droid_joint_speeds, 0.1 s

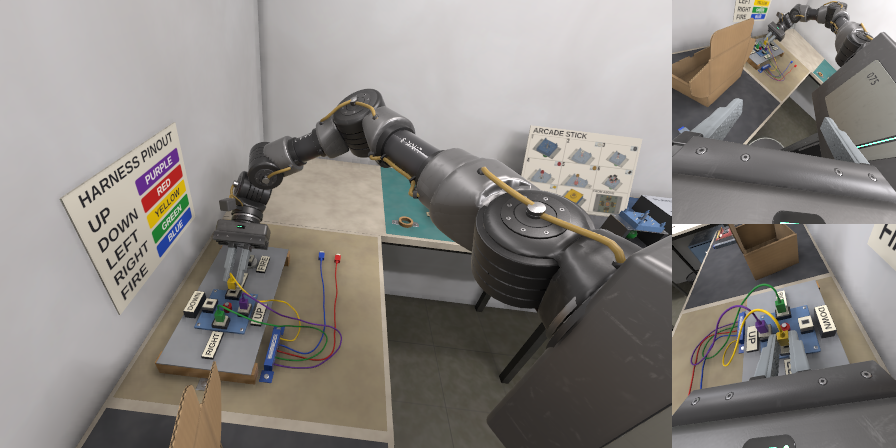R joints 68 98 -102 77 -32 64 -150, 330 -623 912, 43 72 -55, 86 -52 -1, 15. L joints 75 46 -42 135 -55 30 -65, 344 79 1181, -23 -87 -44, -95 10 30, 110. Torso joints 727. Base. Camera 390 -134 1418, -42 -69 -60, -89 45 10

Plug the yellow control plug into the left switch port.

[0.05, -0.03, -0.23, -0.02, 0.26, 0.01, 0.10, 1.00, 0.01, 0.00, 0.00, 0.01, 0.00, -0.01, 0.02, 0.00, 0.000, 0.000, 0.000, 0.00]
